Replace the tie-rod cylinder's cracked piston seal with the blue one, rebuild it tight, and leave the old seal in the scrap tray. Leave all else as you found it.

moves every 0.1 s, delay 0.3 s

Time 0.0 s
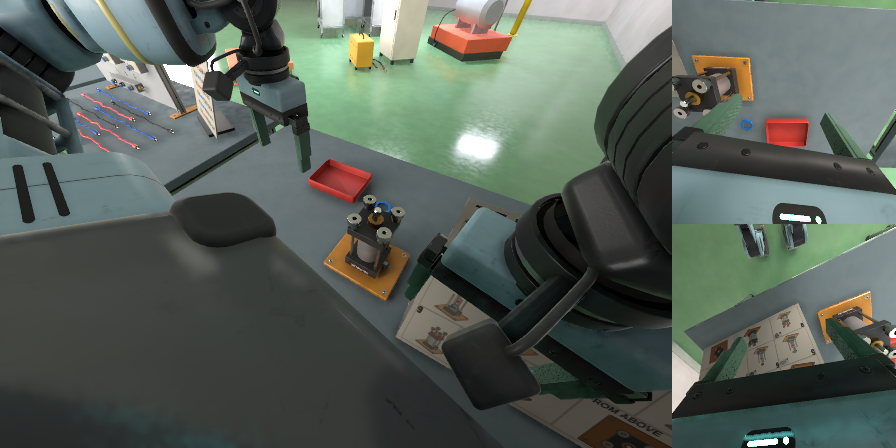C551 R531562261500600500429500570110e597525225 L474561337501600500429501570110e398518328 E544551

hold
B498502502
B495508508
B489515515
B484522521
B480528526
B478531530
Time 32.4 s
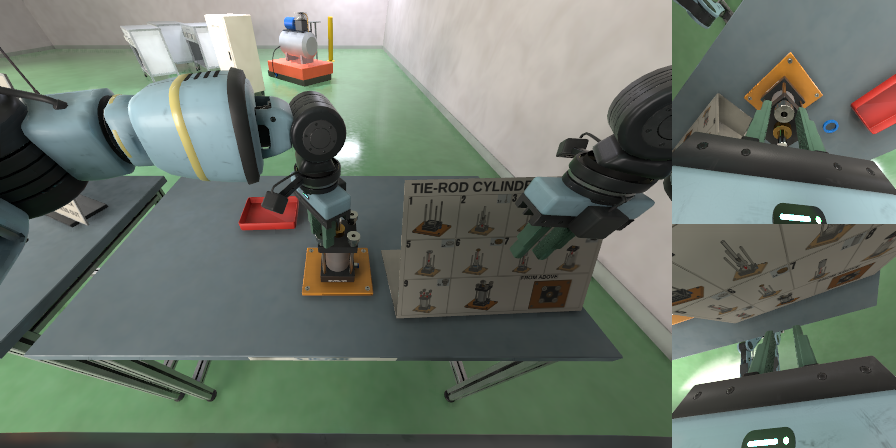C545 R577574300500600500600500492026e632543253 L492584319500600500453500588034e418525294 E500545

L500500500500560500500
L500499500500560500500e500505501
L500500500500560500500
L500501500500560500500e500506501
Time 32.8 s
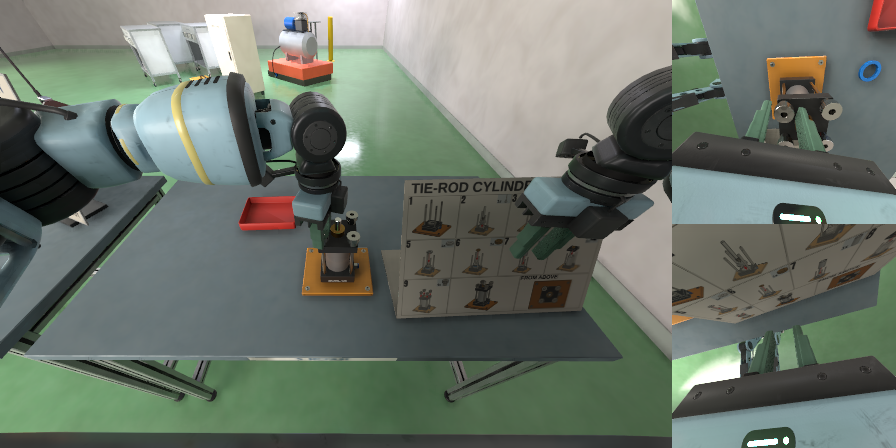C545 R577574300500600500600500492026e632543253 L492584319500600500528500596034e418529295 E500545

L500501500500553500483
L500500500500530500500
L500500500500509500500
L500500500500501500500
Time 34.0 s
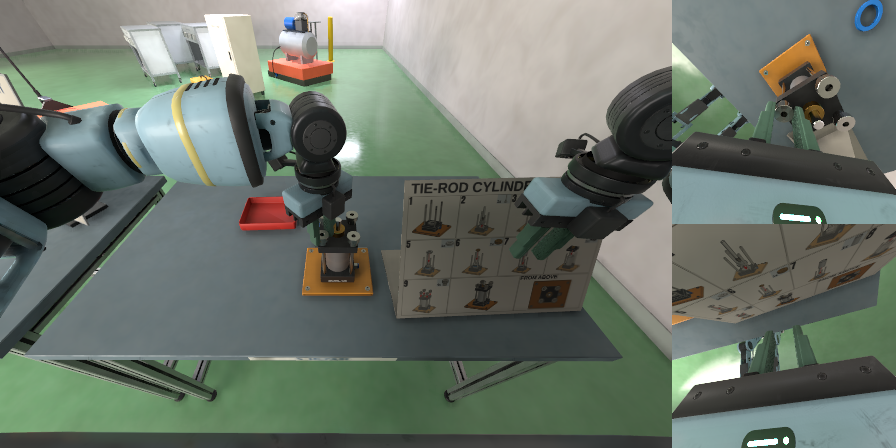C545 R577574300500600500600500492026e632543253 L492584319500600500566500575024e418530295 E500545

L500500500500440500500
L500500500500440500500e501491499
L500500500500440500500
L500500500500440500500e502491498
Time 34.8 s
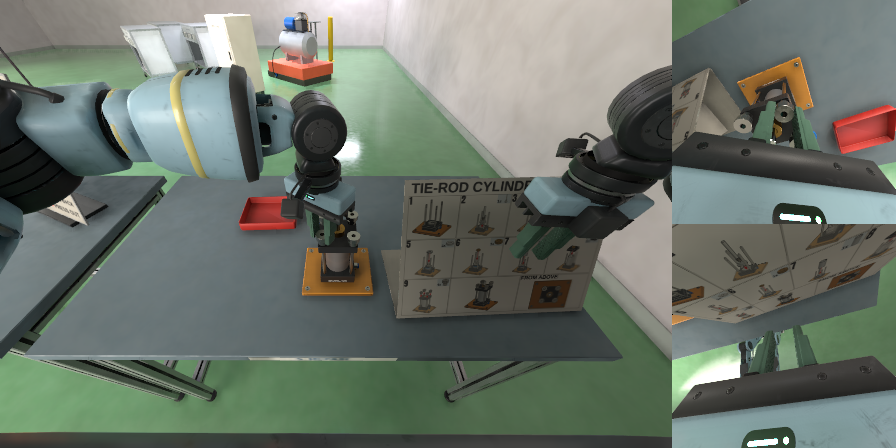C545 R577574300500600500600500492026e632543253 L492584319500600500412500548025e419523294 E500545

L500499500500440500500
L500499500500440500500e503487496
L500499500500440500500
L501499501500440499500e504487496
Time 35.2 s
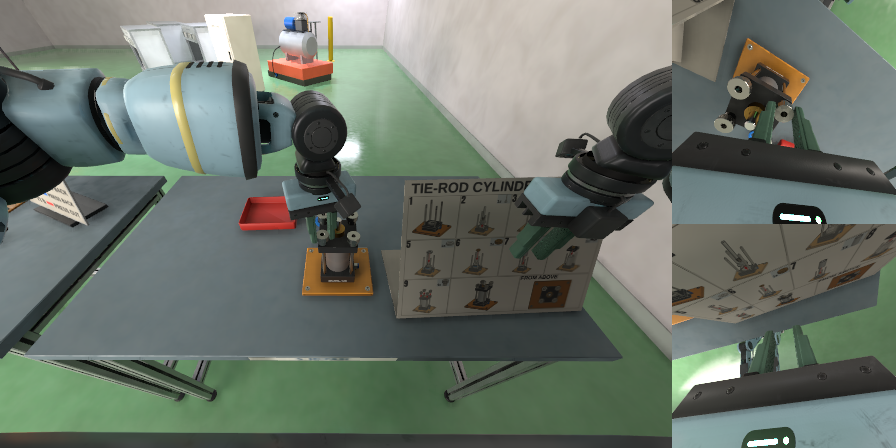C545 R577574300500600500600500492026e632543253 L492584319500600500408500461025e420520293 E500545

L501498501500448499500
L500496500500470500500
L500496500
L500497500500499500500
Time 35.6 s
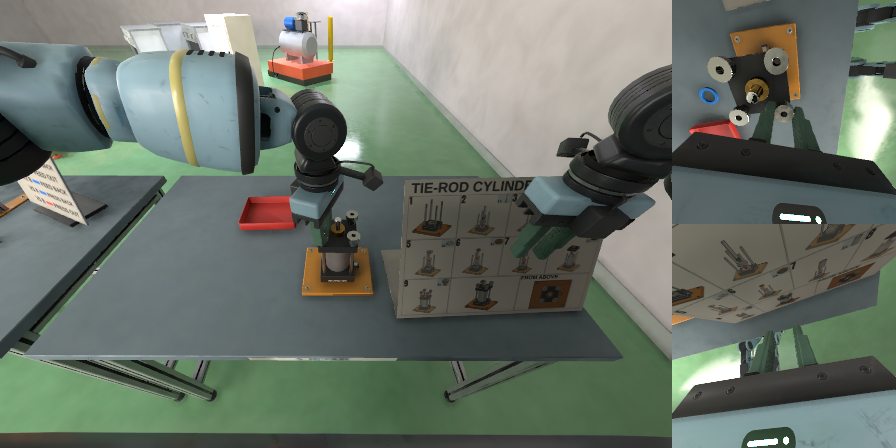C545 R577574300500600500600500492026e632543253 L492583319500600500472500404025e421514291 E500545

L500499500
hold
hold
L500497500
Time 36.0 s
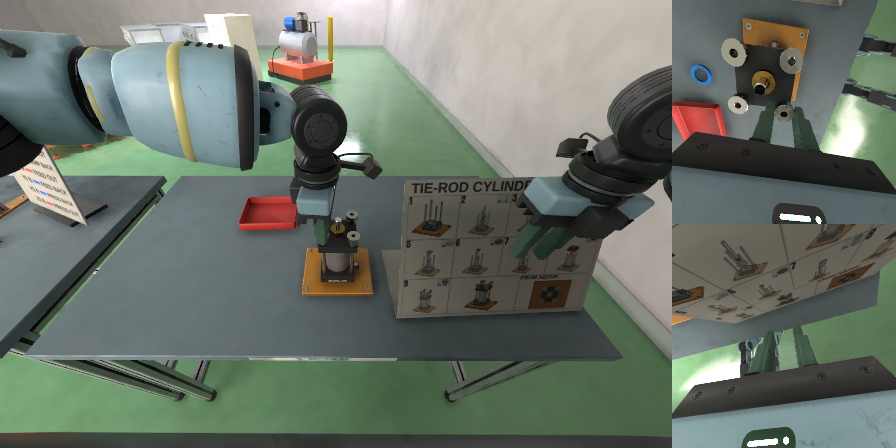C545 R577574300500600500600500492026e632543253 L492582319500600500488500401025e421512291 E500545

L500492500
L498486501500502500500
L495483502500506499500
L488485506500517497500
L479490511499529496500
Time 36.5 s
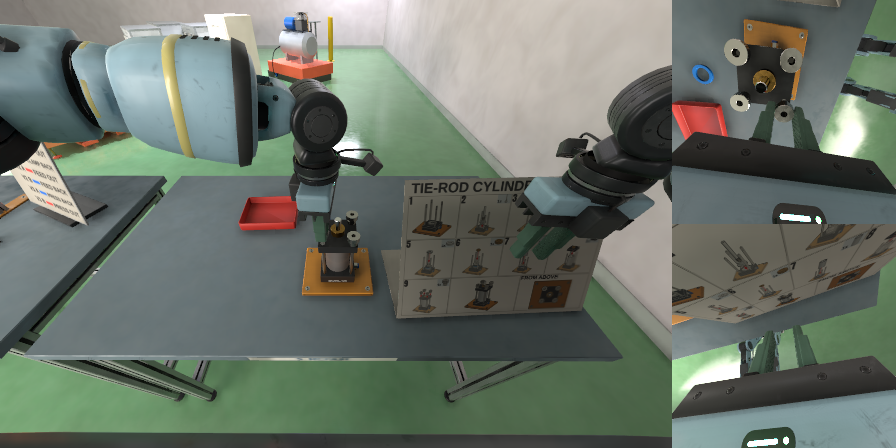C545 R577574300500600500600500492026e632543253 L492580319500600500488500401025e421512290 E500545

L473501517498539496500e476531506
L470512521498545498500e477551511
L470523524499547499500e485551509
L473529526500547501500
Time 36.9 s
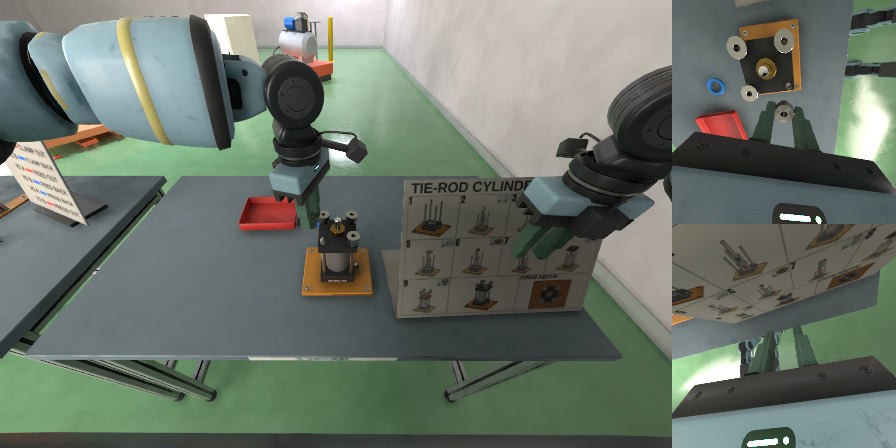C545 R577574300500600500600500492026e632543253 L487574322504600499464500407025e415513290 E500545

L476533526502547501500
L478537527503547501500
L478539528504548501500
L479539528504549500500
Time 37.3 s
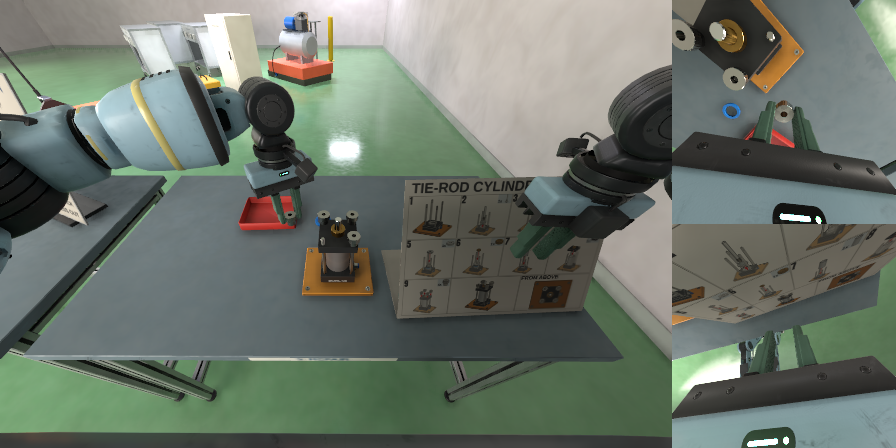C545 R577574300500600500600500492026e632543253 L473584334503600494409500458025e408532293 E500545

L482539526503547500500
L484539523502543500500
R500500500 L488537518502534500500
L492533511501522500500
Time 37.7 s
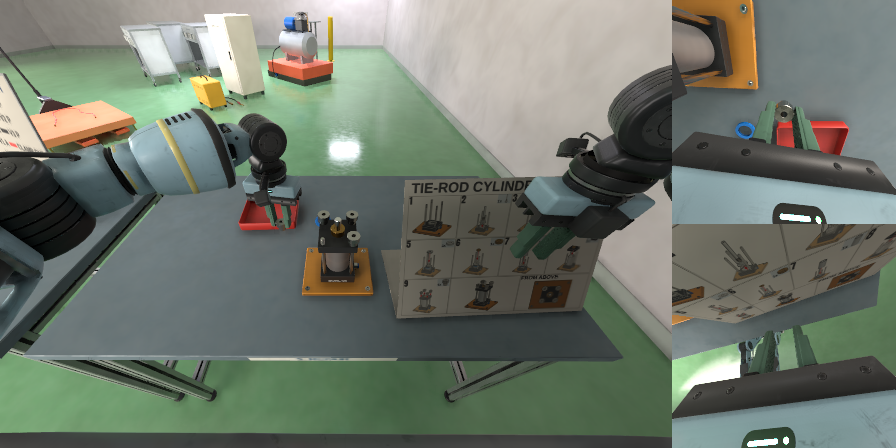C545 R577574300500600500600500492026e632543253 L464601346500600497404501528025e408542294 E500545

L497527505501512500500
L500519502
L501510501
hold
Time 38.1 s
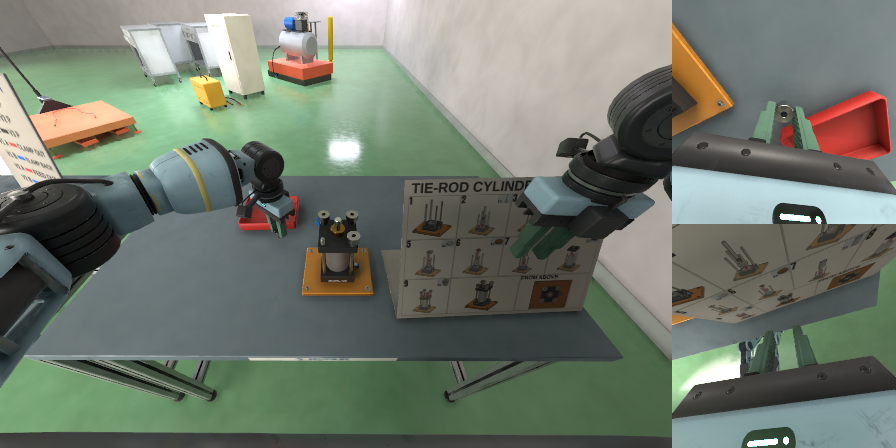C545 R577574300500600500600500492026e632543253 L460616353499600499425500566025e411551294 E500545

hold
hold
L500500500e500496500
L500502500
L500503500
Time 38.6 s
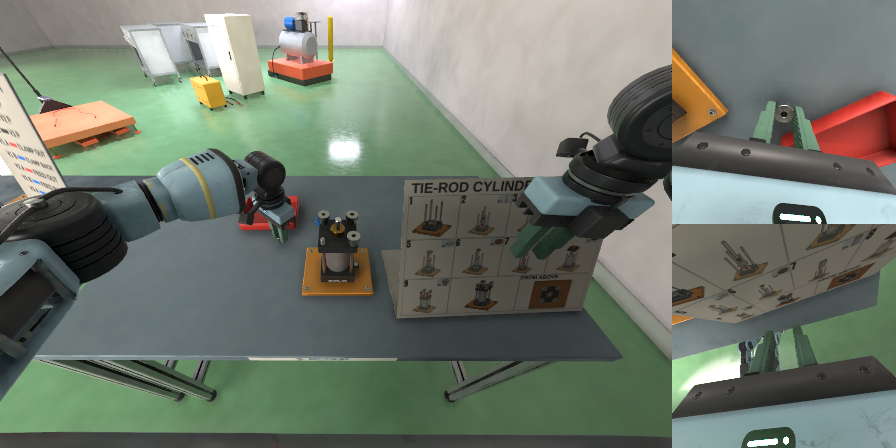C545 R577574300500600500600500492026e632543253 L460620353499600500426500567025e411554294 E500545

L500505499
L500504500
L500500500
hold
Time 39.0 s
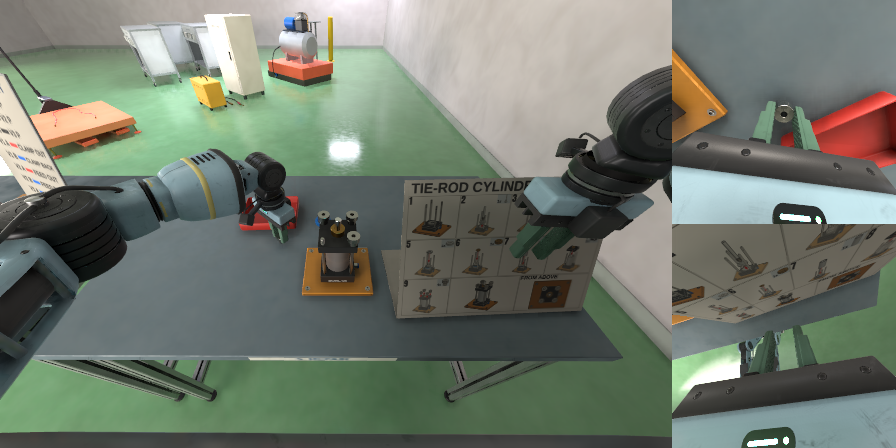C545 R577574300500600500600500492026e632543254 L460621353499600500426500567025e411554294 E500545

hold
hold
hold
hold
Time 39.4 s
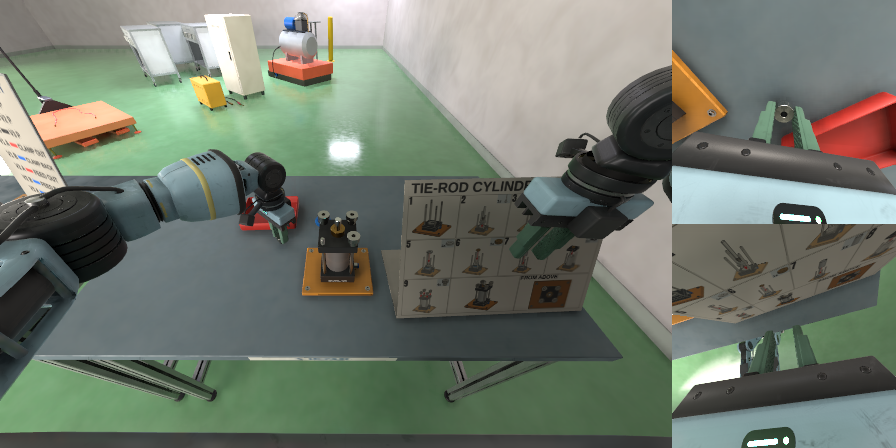C545 R577574300500600500600500492026e632543253 L460621353500600500426500567025e411554294 E500545

L500500500500500500511
hold
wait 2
L500497500
L500492500
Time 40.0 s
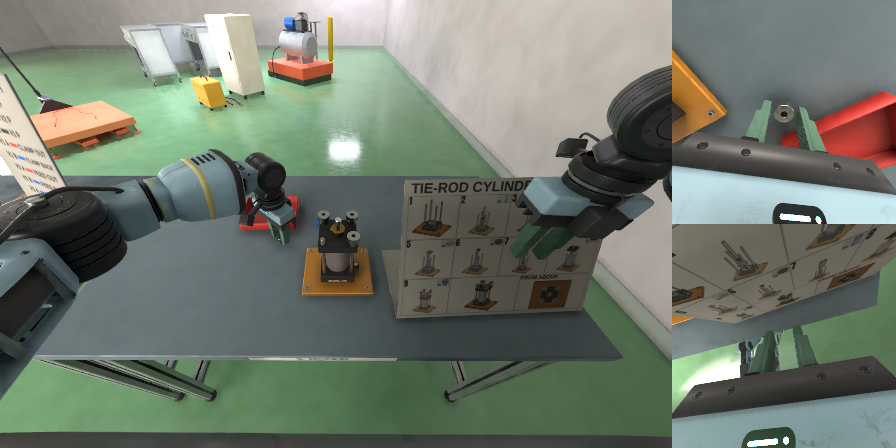C545 R577574300500600500600500492026e632543253 L460621353500600500426500567035e411554294 E500545

L500485500500502500500
L501478499500504500500
L505474499500512499500
L509474498500524499500
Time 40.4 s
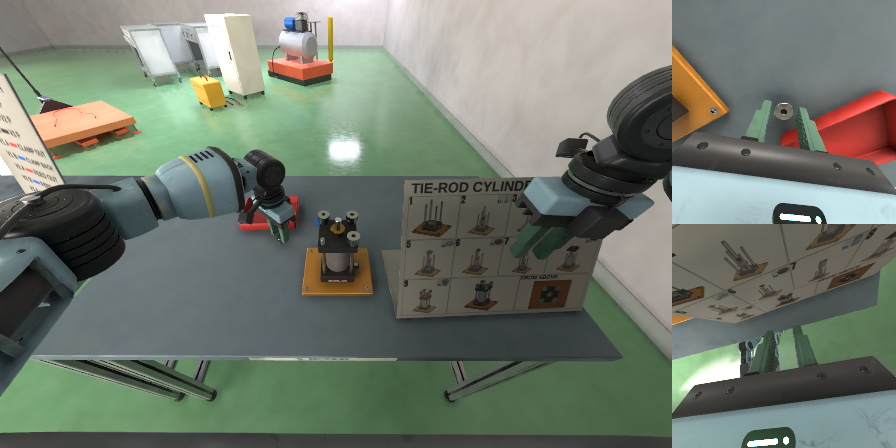C545 R577574300500600500600500492026e632543253 L460619353500600500426500568036e411553294 E500545

L514477496500536500500
L519478496500545500500e509487503
L522478496500550500500e513486504
L524476497500552500500e516487504
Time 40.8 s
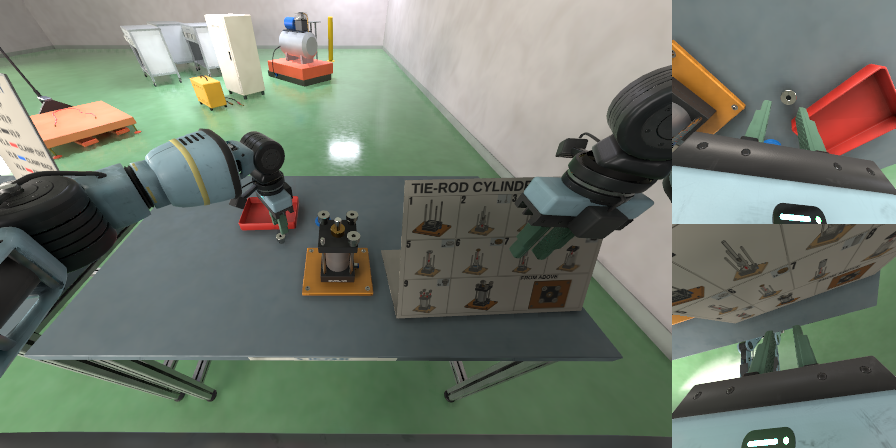C545 R577574300500600500600500492026e632543253 L462608352500600500447500585036e411548295 E500545

L525474497500552500500e518488504
L526473496500552501500e520487504
L527473495500553501500e521487503
L528473495500553501500e522486502
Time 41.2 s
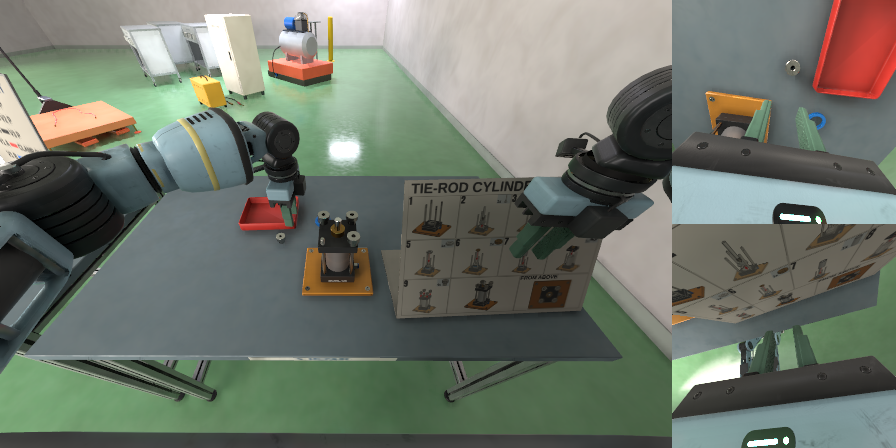C545 R577574301500600500600500492026e632543254 L472598350500600500518500598036e416543296 E500545

L529474493500552500500
L530476491501552500500
L531478489501552500500
L531481487500552500500e520489499
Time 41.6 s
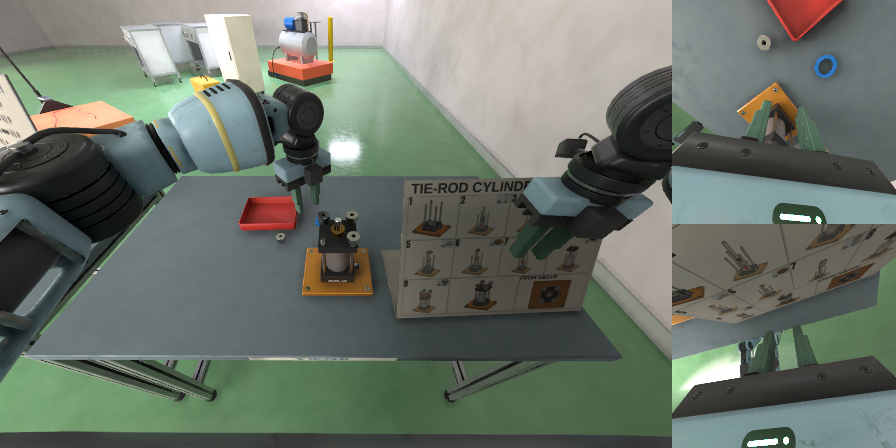C545 R577574301500600500600500492026e632543254 L482588348499600500577500564036e425537297 E500545

L531486484500551500500
L530490481500551500500
L526497482499545500500
L519506486499534500500
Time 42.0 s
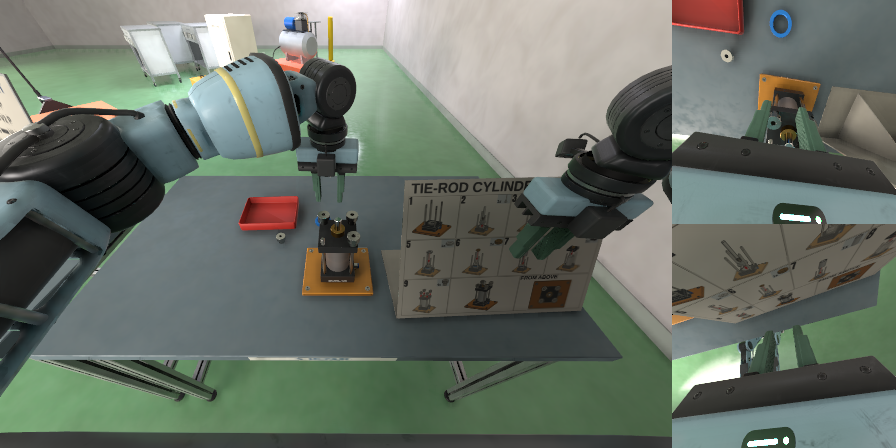C545 R577574300500600500600500492026e632543254 L495578343500600501600500491036e434533297 E500545

L512513490499521500500
L506519495500509500500e501507501
L502519498500503500500
L499513500
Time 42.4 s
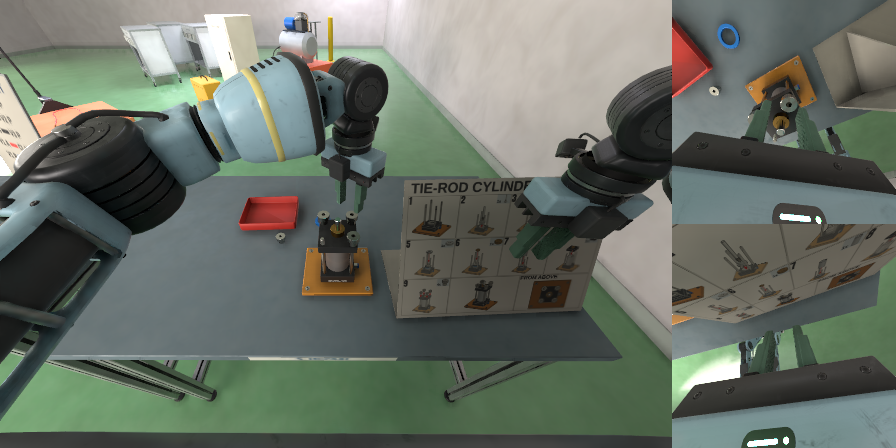C545 R577574301500600500600500492026e632543254 L507578335500600500571500430036e440533297 E500545

L499507500500500500479
L500503500
hold
hold
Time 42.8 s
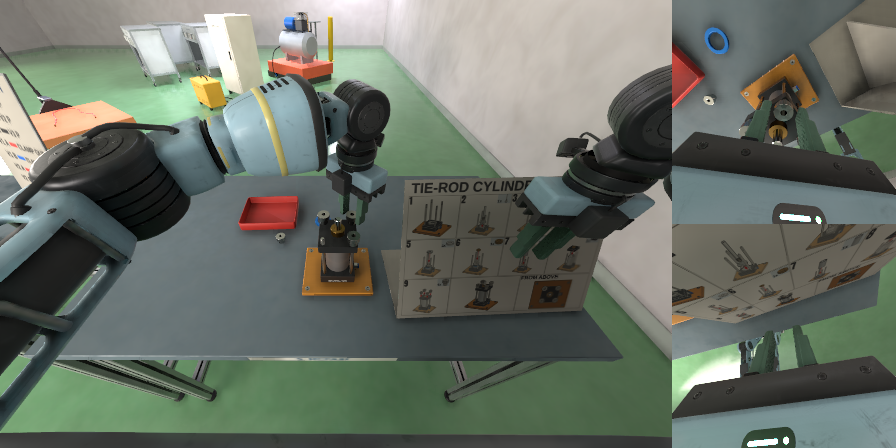C545 R577574300500600500600500492026e632543253 L508584334500600500567500426033e440536297 E500545

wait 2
L500501500500476500500
L500501500500452500500e500499500
L500501500500442500500
L500501500500442500500e501498500
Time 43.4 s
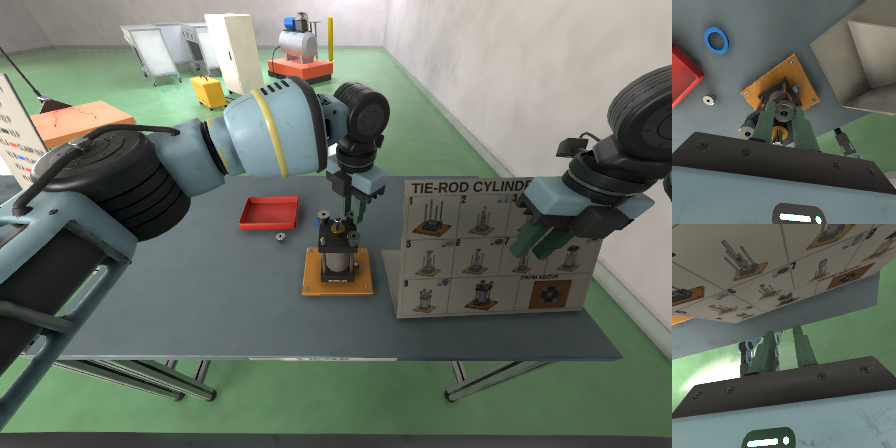C545 R577574300500600500600500492026e632543253 L508584334500600500570500429025e440537297 E500545

L500501500500442500500
L500501500500442500500e501498500
L500501500500442500500
L500501500500442500500e501497500
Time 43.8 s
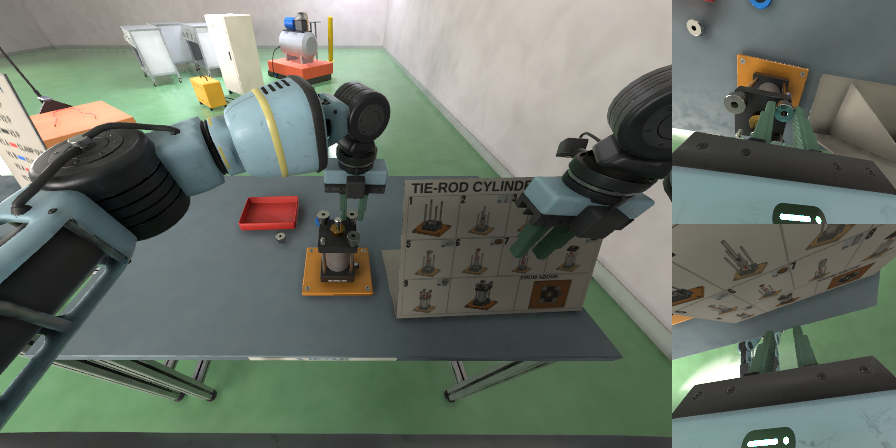C545 R577574300500600500600500492026e632543254 L508584334500600500600500506025e440536297 E500545

L499501500500442500500
L499501500500442500500
L499501500500442500500e500497500
L499501500500442500500
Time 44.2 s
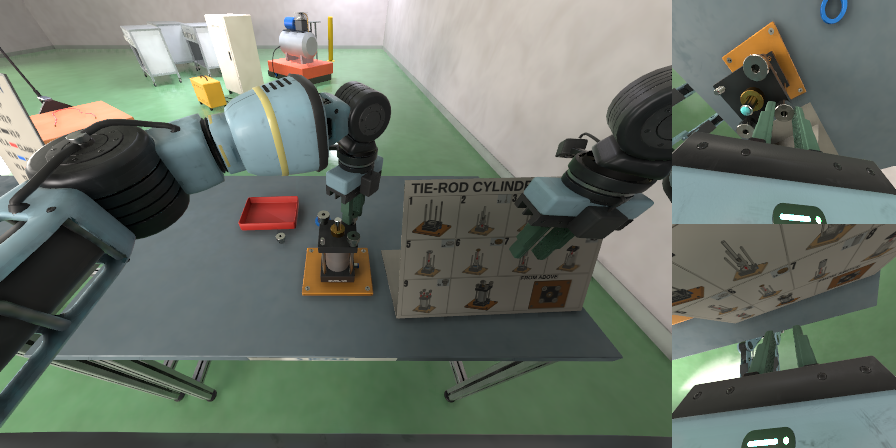C545 R577574300500600500600500492026e632543253 L508584334500600500560500580025e440535297 E500545

L499501500500443500500
L499501499500443500500e500495500
L499501499500442500500
L499501499500442500500
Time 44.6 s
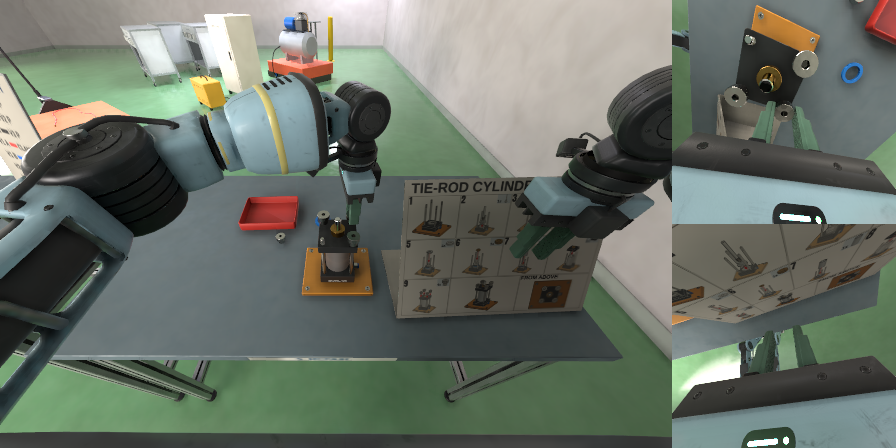C545 R577574300500600500600500492026e632543253 L508584334500600500478500598025e440534297 E500545

L499501499500442500500
L500500499500442500500e499495499
L500500499500442500500
L500500499500442500500
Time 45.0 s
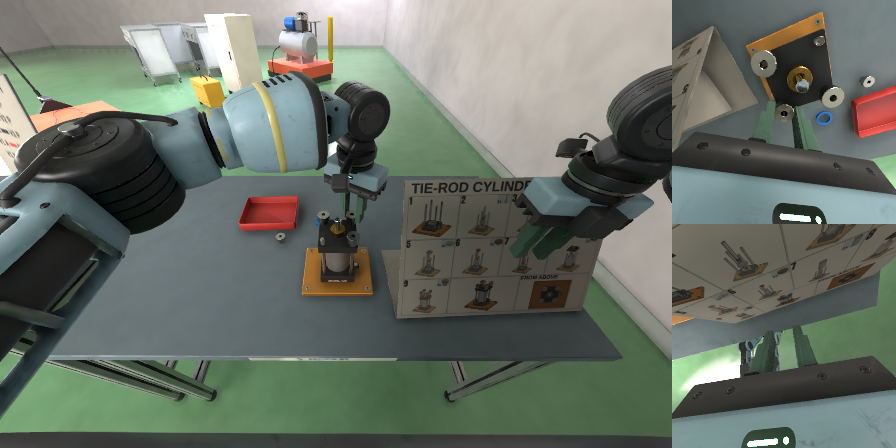C545 R577574300500600500600500492026e632543253 L508584335500600500417500556025e440533297 E500545

L500500499500442500500e499495499
L500500499500443500500
L500500499500443500500
L500500499500442500500e500494499
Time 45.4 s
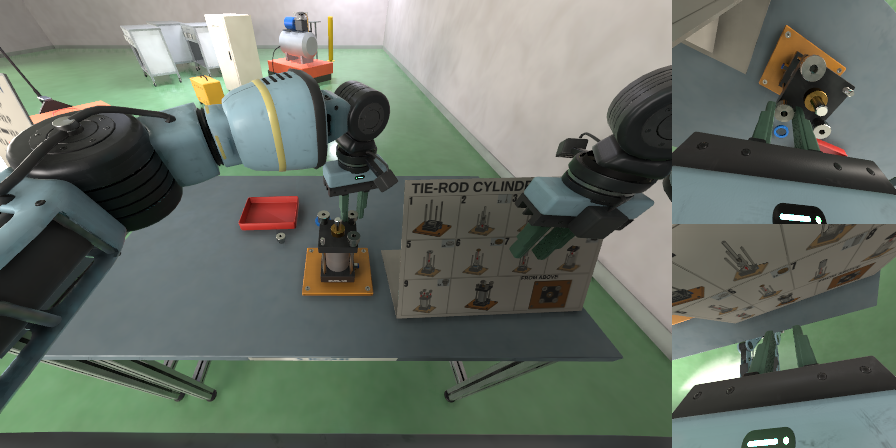C545 R577574300500600500600500492026e632543253 L508584335500600500407500463025e440532297 E500545

L501500499500442500500
L501500499500446500500
L501500500500466500500
L501500500500488500500
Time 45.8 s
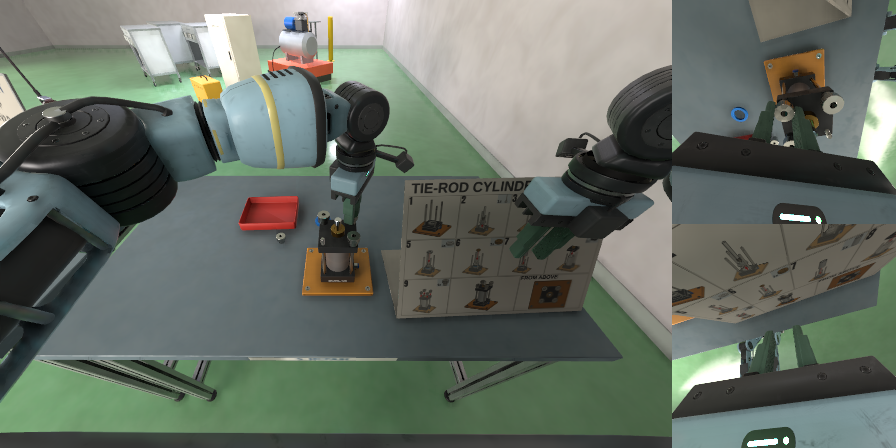C545 R577574300500600500600500492026e632543253 L507584335500600500468500405025e440529296 E500545

hold
hold
L501500500500500500510
hold
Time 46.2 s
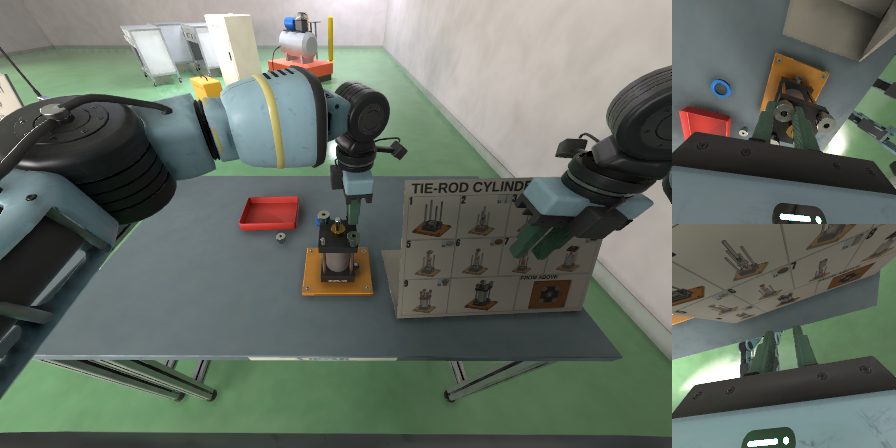C545 R577574301500600500600500492026e632543254 L508584335500600500508500400025e440529296 E500545

hold
hold
L499500500500513500500
L499500500500536500500e498501500
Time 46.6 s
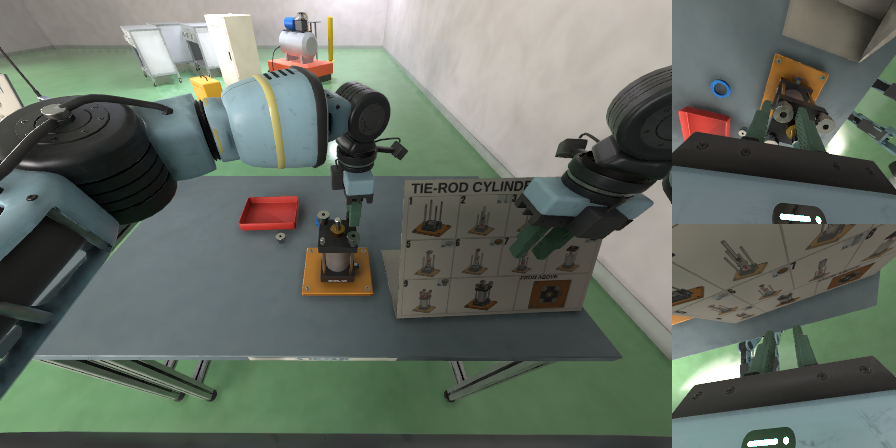C545 R577574300500600500600500492026e632543253 L508584334500600500509500400035e440529296 E500545

L500500500500552500500
L500500500500557500500
L500500500500557500500e501503501
L500501500500557500500
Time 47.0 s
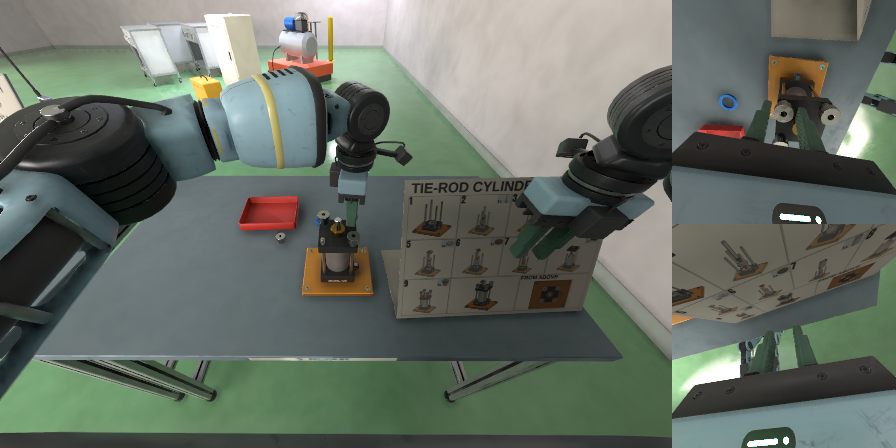C545 R577574300500600500600500492026e632543253 L508584334500600500474500403035e440529296 E500545

L500500500500557500500
L500501500500557500500e501503501
L500500500500557500500
L500500500500557500500
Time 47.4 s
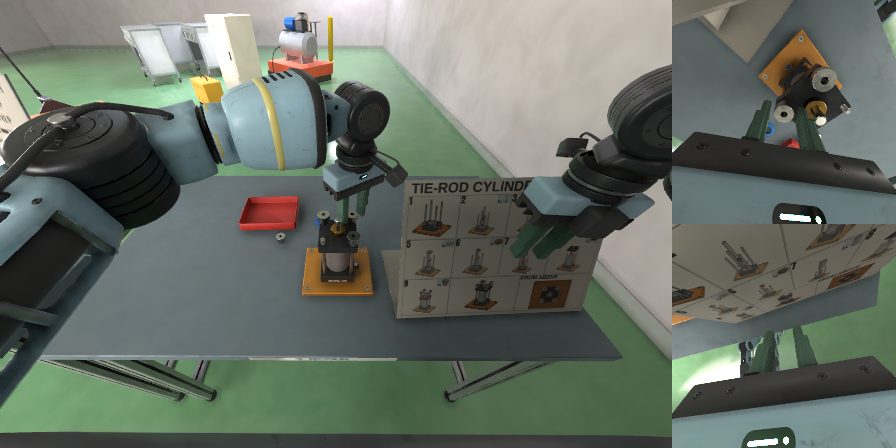C545 R577574300500600500600500492026e632543254 L508584334500600500410500456035e440531297 E500545

L500500500500557500500e502503501
L500500500500557501500
L500500500500557500500
L500501500500557500500e499502500
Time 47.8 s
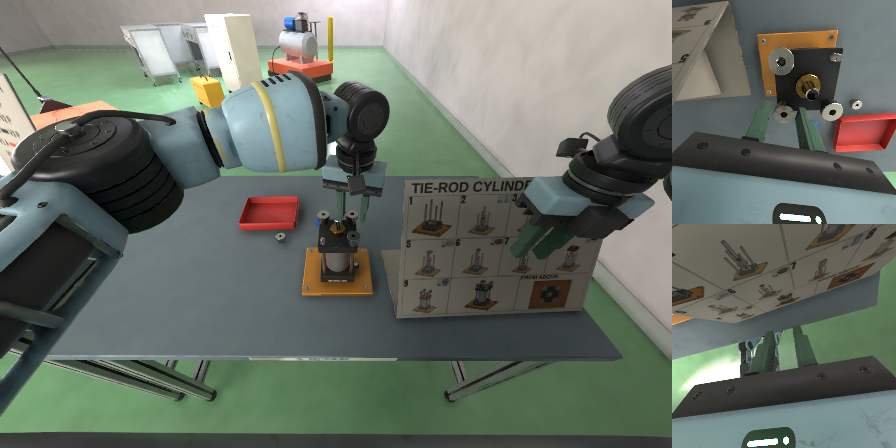C545 R577574300500600500600500492026e632543254 L508584334500600500408501539035e440533297 E500545

L499500500500557500500
L500500500500557500500
L500500500500557500500e499502500
L500500500500557500500
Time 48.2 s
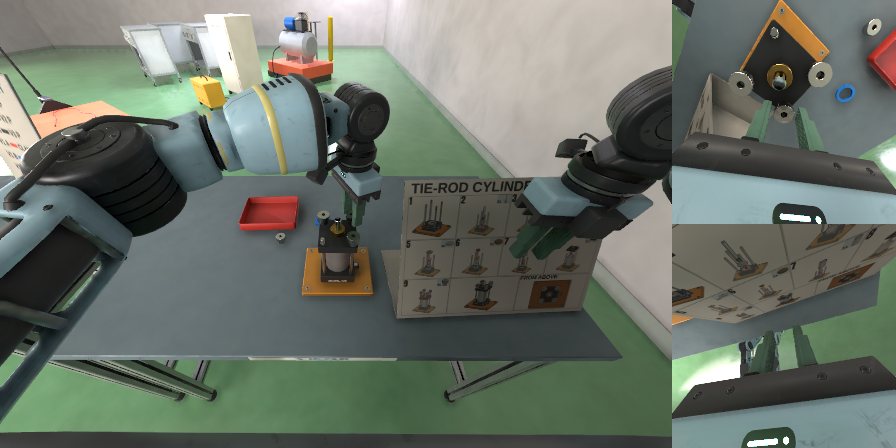C545 R577574301500600500600500492026e632543253 L508585335500600500469500595035e440534297 E500545

L500500500500557500500
L500500500500557500500e500501500
L500500500501557500500
L500500500501557500500
